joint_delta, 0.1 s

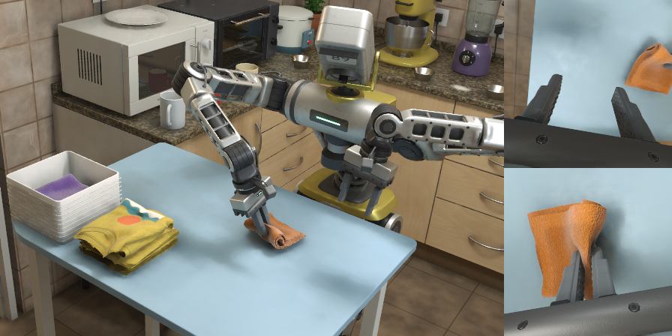R joints 109 18 -116 96 -52 61 -27, 386 10 47, -24 27 -93, 97 1 -24, 10. L joints 146 64 -122 128 -62 82 60, 334 219 180, 11 -15 -98, 4 -99 15, 60. Torso joints 396. Base. Camera 1507 774 906, -72 -52 -46, -61 79 6

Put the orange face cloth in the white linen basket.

R562521515549501500563495 B500500500
